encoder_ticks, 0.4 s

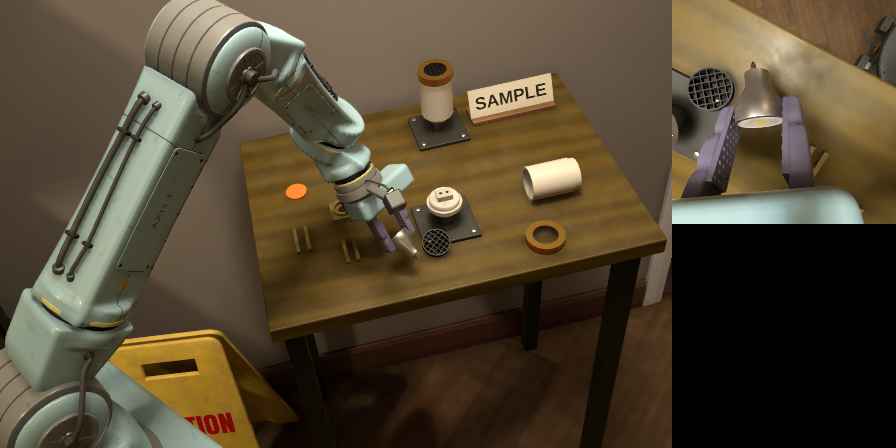R joints 9 44 15 107 -72 59 -56, 553 -76 66, -4 -49 -87, -100 5 2, 33. Torso joints 532. Camera -33 -602 922, 48 51 -71, 63 -77 -13
2150,2549,2223,3263,1234,2721,1407,33,532

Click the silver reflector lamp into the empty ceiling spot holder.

2385,2554,2433,3176,1414,2698,986,0,531
